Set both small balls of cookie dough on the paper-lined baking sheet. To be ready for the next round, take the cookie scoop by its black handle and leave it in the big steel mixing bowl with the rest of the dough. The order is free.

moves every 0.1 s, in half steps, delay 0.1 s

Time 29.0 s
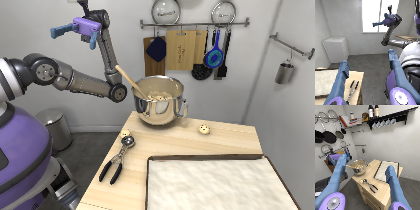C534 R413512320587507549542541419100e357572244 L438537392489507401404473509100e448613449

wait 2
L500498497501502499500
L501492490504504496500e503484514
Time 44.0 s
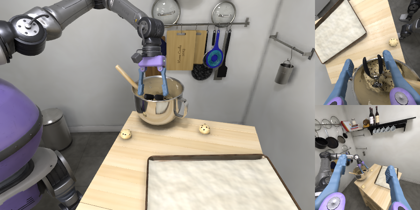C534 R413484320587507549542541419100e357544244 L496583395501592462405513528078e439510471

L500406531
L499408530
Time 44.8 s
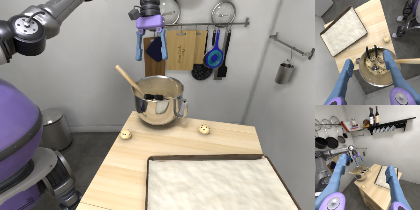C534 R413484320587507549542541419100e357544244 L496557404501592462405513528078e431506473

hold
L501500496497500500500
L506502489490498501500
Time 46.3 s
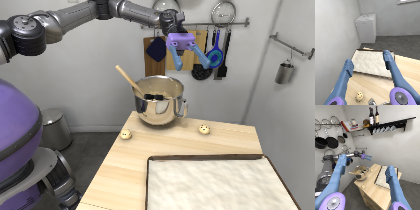C534 R413484320587507549542541419100e357544244 L535556381537531412411484457078e448527470

L632568531461426537500
L621594543469424543500
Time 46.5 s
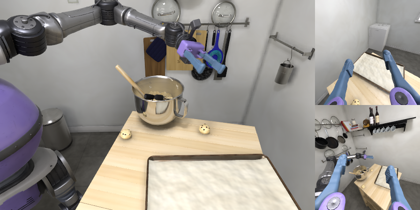C534 R413484320587507549542541419100e357544244 L550561384555523420429464440078e453532467

L604618551476422547500
L581634557485424550500
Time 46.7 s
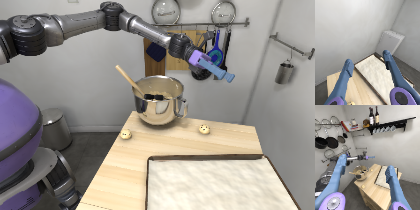C534 R413484320587507549542541419100e357544244 L562573389572527436455447428078e458536462

L557642559493426552500
Re501500499 L532642556502430552500e543522447
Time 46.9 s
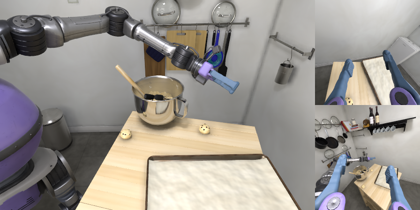C534 R413484320587507549542541419100e357544244 L570588395581538455487438423078e462540457

L509626548507436549500e545512443
L496596541515440545500e542508440
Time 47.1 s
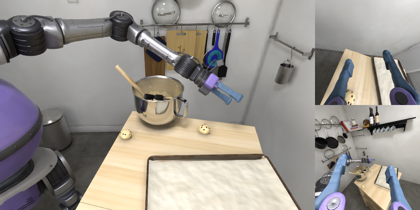C534 R413484320587507549542541419100e357544244 L573603400580554476518439423078e467542451

L483572528519450541500e539506440
L480542517520458537500e532496442
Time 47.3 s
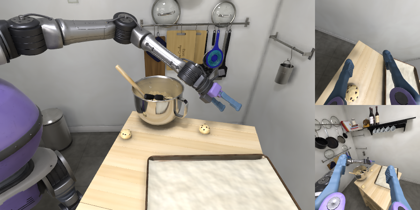C534 R413484320587507549542541419100e357544244 L572613404573568496544448426078e471542445

L479516507521464532500e529494442
L477500500521470530500e525488443
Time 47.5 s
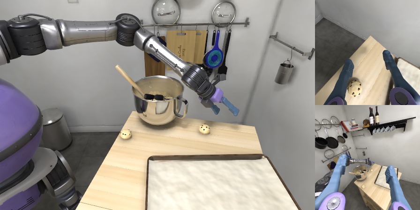C534 R413484320587507549542541419100e357544244 L570616406563577511560460431078e474542438

L476488496519474527500e521484448
L476478493517478522500e519484452
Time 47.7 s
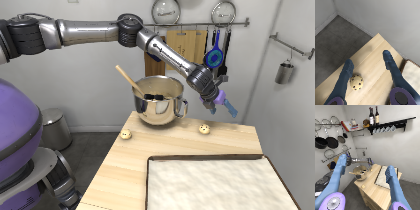C534 R413484320587507549542541419100e357544244 L567616406553582523571473435078e477540433

L473476493516482521500e517484457
L474474492514484520500e512486462
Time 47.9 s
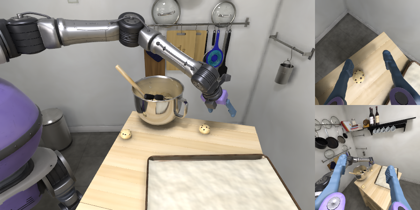C534 R413485320587507549542541419100e357544244 L564613405544584532578483439078e478538428

L477472492511486517500e511488466
L482476493510490513500e505490474
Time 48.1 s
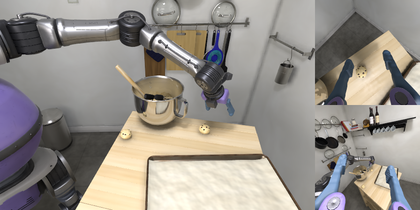C534 R413484320587507549542541419100e357544244 L562610404536585539582491443078e479537425

L486482494506492508500e504490479
L491488494503494506500e504494484
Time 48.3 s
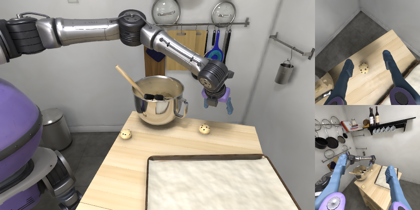C534 R413484320587507549542541419100e357544244 L560608403531585542584496446078e480536422

L496494499e503494491
L499498501501500501500e503500497
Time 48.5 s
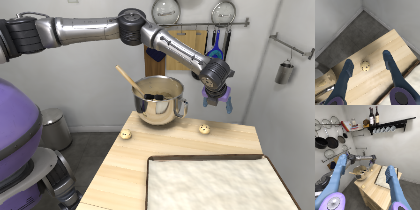C534 R413485320587507549542541419100e357544244 L559607403528585544585498448078e480535422

Le501502499
hold
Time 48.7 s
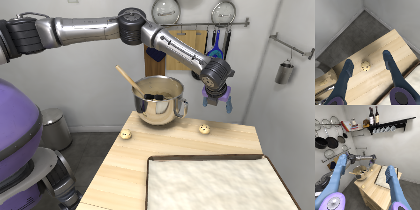C534 R413484320587507549542541419100e357544244 L559606403528585544585499448078e480535422

L501500499
hold
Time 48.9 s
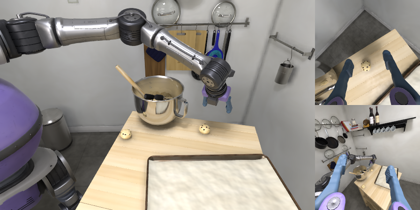C534 R413484320587507549542541419100e357544244 L559606403528585544585499448078e480535421

L499502499
L487524496
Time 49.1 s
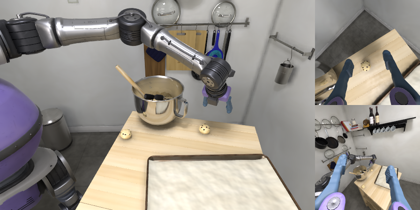C534 R413484320587507549542541419100e357544244 L559606403528585544585499448078e480535421

L474552495
L467576493500498503500
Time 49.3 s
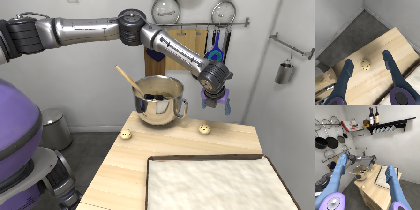C534 R413484320587507549542541419100e357544244 L556612402528585544585499448078e480537422

L467588493
L475584497
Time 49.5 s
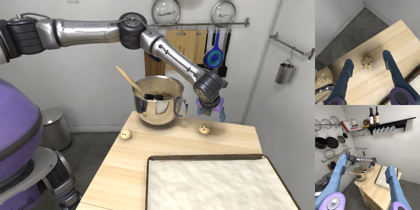C534 R413484320587507549542541419100e357544244 L553621401527585544586500448078e480541421

L484572502e501522484
L493552504
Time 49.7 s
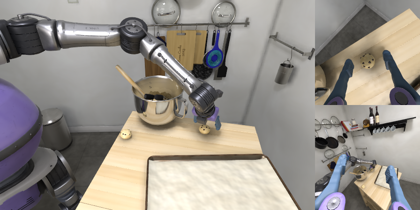C534 R413484320587507549542541419100e357544244 L551630402527586544586500448078e480543419

L499532504
L500516503
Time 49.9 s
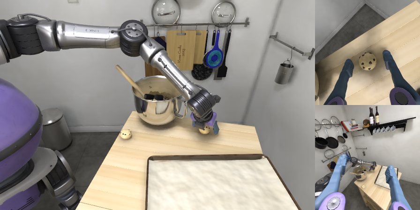C534 R413484320587507549542541419100e357544244 L550634402527586544586500448078e480545418

L500506503
hold
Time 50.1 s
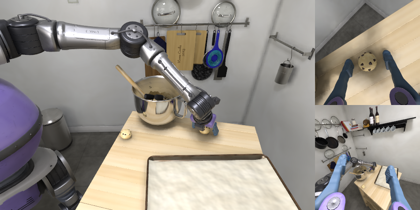C534 R413484320587507549542541419100e357544244 L550634402527586544586500448078e480545418

hold
L500498500500500500462
hold
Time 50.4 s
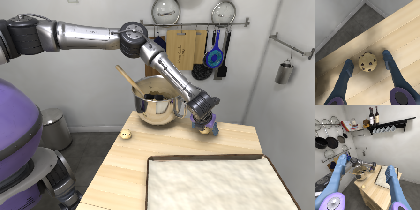C534 R413484320587507549542541419100e357544244 L550634402527586544586500448078e480545418

hold
hold
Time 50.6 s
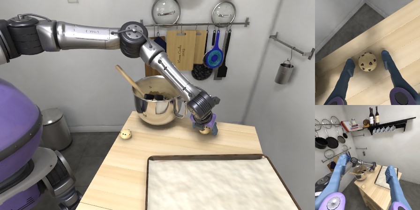C534 R413484320587507549542541419100e357544244 L550634402527586544586500448048e480545418

L500500500500500500497
hold
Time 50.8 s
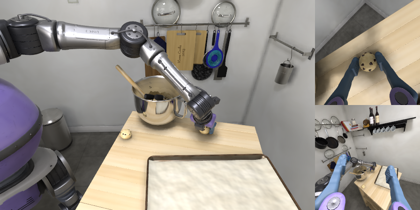C534 R413484320587507549542541419100e357544244 L550634402527586544586500448039e480545418

hold
L500478497
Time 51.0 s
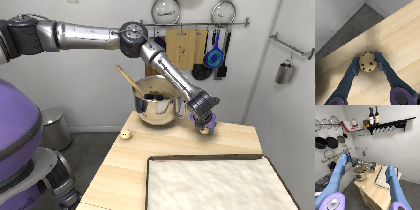C534 R413484320587507549542541419100e357544244 L550634402527586544586500448039e480545418

L501454490500504500500
L505438472500512500500
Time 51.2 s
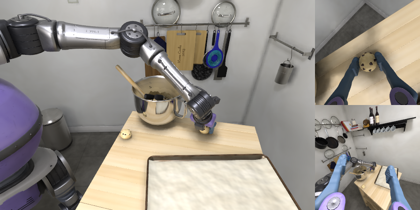C534 R413484320587507549542541419100e357544244 L551631402527586544585500448039e480543420

L508432452501520499500
L511448435501528499500
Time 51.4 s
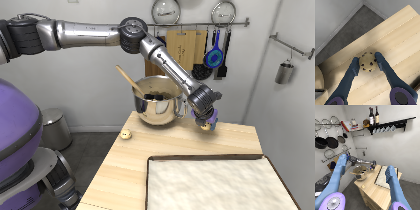C534 R413484320587507549542541419100e357544244 L551624398530586542582500443039e480540421

L512468422503534500500
L512484416503536500500e505492466
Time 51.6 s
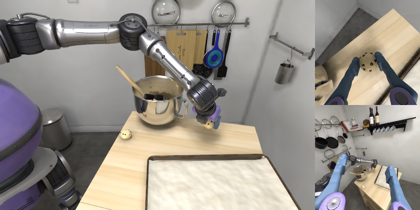C534 R413484320587507549542541419100e357544244 L552619390535585539575500434039e481539418

L508492418503536497500e504490467
L501496422501536496500e504492473
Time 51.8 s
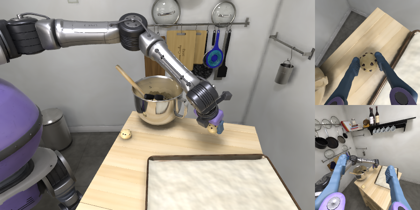C534 R413484320587507549542541419100e357544244 L554617381540585535565500424039e481538414

L494498424500536497500
L487502428501536499500
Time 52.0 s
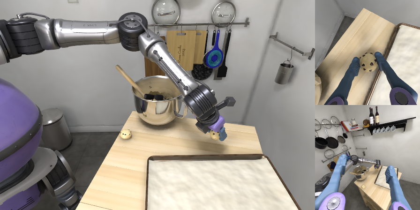C534 R413484320587507549542541419100e357544244 L553617372546584529554500416039e482537412

L482504432501536499500
L477506435500536497500
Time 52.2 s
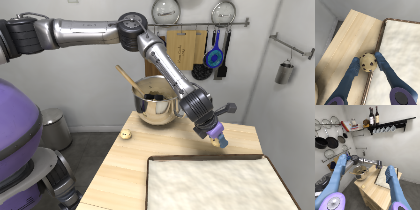C534 R413484320587507549542541419100e357544244 L552617365550583524542500409039e482537410

L471512438500536497500
L468530441500536497500
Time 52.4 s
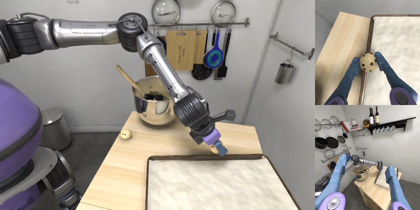C534 R413484320587507549542541419100e357544244 L549618358554583516529500404039e482537410

L471548446500532497500
L480558463500522500500e500516477
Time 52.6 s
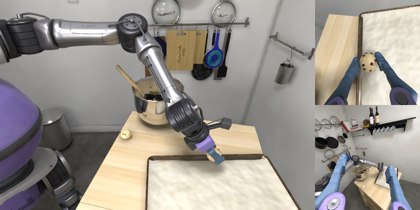C534 R413484320587507549542541419100e357544244 L545622351556582509516500401039e482540408

L490554479500512500500
L497538492
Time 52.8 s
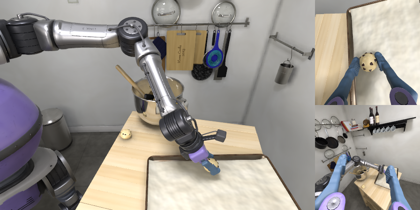C534 R413484320587507549542541419100e357544244 L544629348557582505509500400039e482541405

L499524499
hold
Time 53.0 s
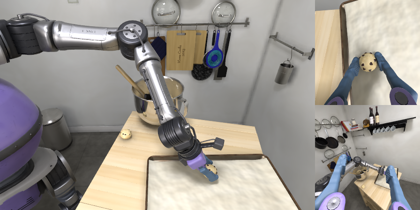C534 R413484320587507549542541419100e357544244 L543632347557582505508500400039e482543404

hold
hold
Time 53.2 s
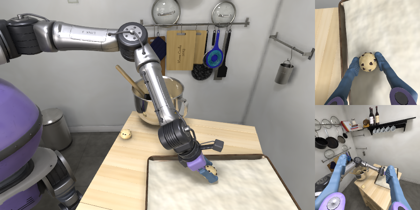C534 R413484320587507549542541419100e357544244 L543633347557582505508500400039e482543404

L500500500500500500539
hold
hold
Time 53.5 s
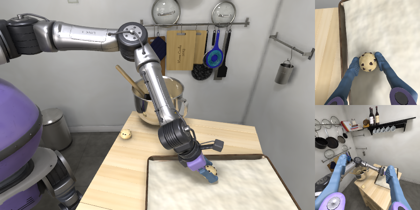C534 R413484320587507549542541419100e357544244 L543633347557582505508500400039e482543404

hold
hold
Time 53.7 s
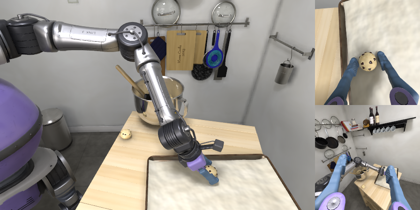C534 R413484320587507549542541419100e357544244 L543633347557582505508500400075e482543404

hold
L494490500
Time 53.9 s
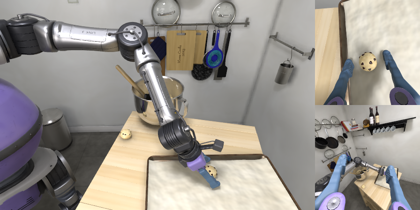C534 R413484320587507549542541419100e357544244 L543633347557582505508500400078e482543404

L486472500
L470452504500494500500
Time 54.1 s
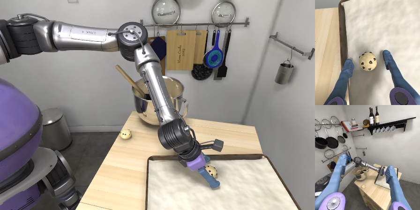C534 R413484320587507549542541419100e357544244 L543631347557582505508500400078e482542406

L448442510500486500500
L429444515500480500500
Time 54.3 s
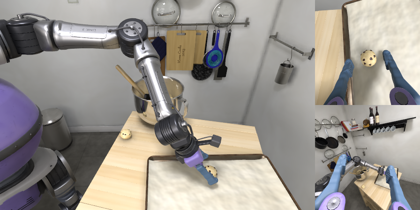C534 R413484320587507549542541419100e357544244 L538625348557582506511500401078e482538409

L418454520501474499500
L410466526501470499500e497480517
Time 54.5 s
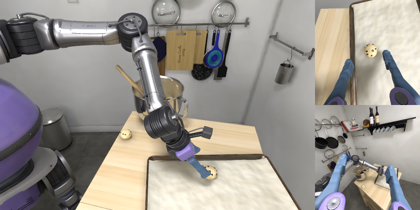C534 R413484320587507549542541419100e357544244 L530619350557582511519500402078e482536413

L405476528501466499500e499486510
L404484529501464499500e500494500
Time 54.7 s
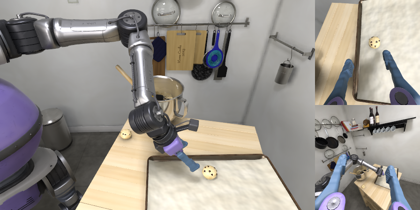C534 R413485320587507549542541419100e357544244 L520616353556581517530500405078e481534414

L403492530501464499500e501498493
L403496533501464499500
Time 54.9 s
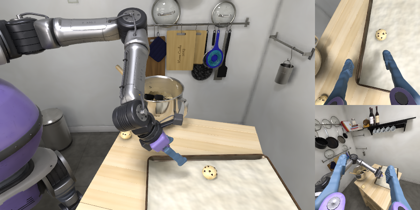C534 R413484320587507549542541419100e357544244 L510614356554581524543499409078e481534414

L404500535504464499500
L404504538504466499500
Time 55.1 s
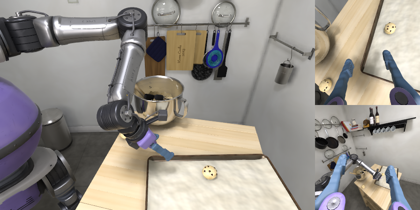C534 R413484320587507549542541419100e357544244 L499614360551580532554499416078e482535413

L406504542504466499500
L408506550506468497500e501512490
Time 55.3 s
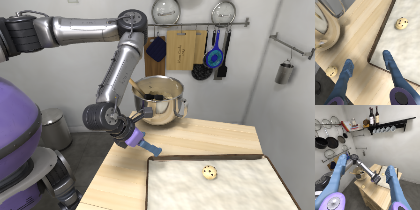C534 R413484320587507549542541419100e357544244 L489614364547579539564499423078e482537412

L411506556507470496500e501512493
L418510563508474494500e500520500
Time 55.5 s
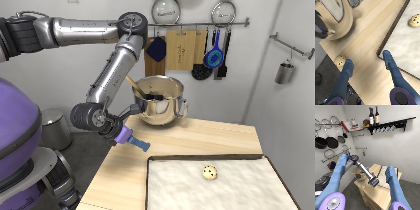C534 R413485320587507549542541419100e357544244 L479615369544578545572499431078e482538411

L426512570510476493500e499524504
L437514570510482493500e497524506
